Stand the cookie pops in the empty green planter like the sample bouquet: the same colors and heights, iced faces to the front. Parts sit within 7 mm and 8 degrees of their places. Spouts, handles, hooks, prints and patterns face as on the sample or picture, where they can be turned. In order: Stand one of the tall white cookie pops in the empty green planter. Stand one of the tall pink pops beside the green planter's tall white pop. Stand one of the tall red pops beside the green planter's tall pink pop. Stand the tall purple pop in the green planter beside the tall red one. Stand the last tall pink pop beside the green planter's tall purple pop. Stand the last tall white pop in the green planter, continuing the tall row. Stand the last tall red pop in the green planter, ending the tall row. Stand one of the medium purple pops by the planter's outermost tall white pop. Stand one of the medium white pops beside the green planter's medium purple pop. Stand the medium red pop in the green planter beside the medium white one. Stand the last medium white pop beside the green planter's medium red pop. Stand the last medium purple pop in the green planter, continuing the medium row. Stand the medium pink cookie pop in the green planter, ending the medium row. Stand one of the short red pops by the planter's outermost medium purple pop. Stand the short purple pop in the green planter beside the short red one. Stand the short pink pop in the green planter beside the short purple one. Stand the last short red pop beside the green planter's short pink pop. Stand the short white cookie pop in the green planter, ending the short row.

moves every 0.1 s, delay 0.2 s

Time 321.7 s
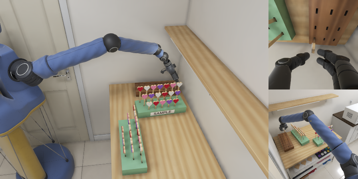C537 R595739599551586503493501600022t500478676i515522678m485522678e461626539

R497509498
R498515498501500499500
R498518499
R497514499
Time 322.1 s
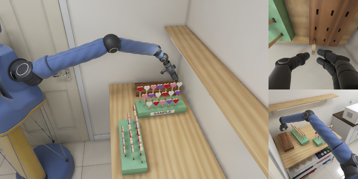C537 R595741598551586504492500600022t500478676i515522678m485522678e462627537

R497507500
R498500500
R498498499
Rt500503500i500496500m500495499
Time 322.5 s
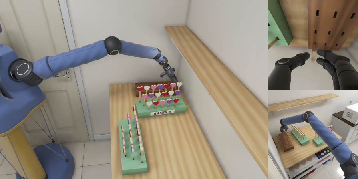C537 R595748598552585504492500600022t500478676i515522678m485522678e463630538

Rt500504500m500494499
R498498500i500495500m500495500
Rt500504500i500495500m500496500
R498497500t500504500i500495500m500496500
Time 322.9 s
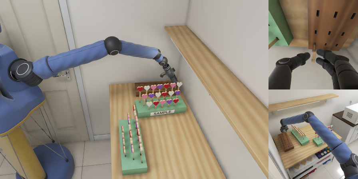C537 R595748598552585504492500600017t500480676i515519678m485519678e463630537

Ri500495500m500495500
Rt500499500i500499500m500501500
Rt500503499i500498499m500498499
Rt500507497i500496498m500496498
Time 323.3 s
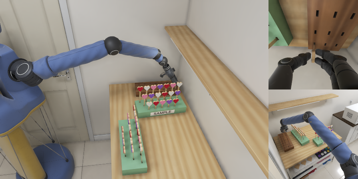C537 R595748599552585504492500600010t500483677i515515678m485515678e463630538

Rt500509496i500494497m500494497
Rt500508497m500494498
Ri500494498m500494498
hold
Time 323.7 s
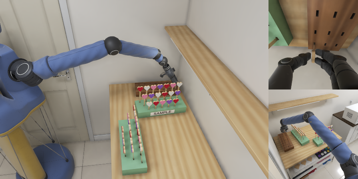C537 R595748599552585504492500600008t500484676i515514678m485514678e463630538

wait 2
R498495499
R498493499
R498491500
R498488500
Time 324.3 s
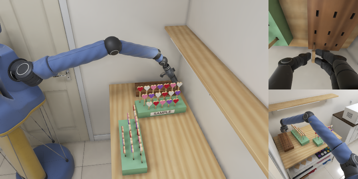C537 R595748598552585504492500600008t500484676i515514678m485514677e462630537

R499485499
R498483499
R498481499
R498478499
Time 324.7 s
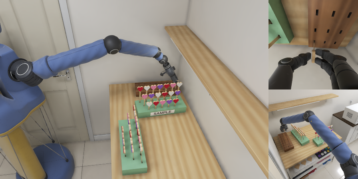C537 R595744599552585505492500600008t500484676i515514678m485514677e462628537

R496476499
R485478494500502500500
R473482488500503500500
R462485484500505500500
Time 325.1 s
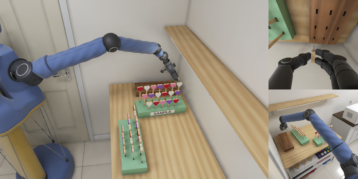C537 R594735598552585505492499600008t500484676i515514678m485514678e461623535

R455485482500506500500
R452486481500507500500e493479472
R450488479500508500500e492480474
R450488480500509500500
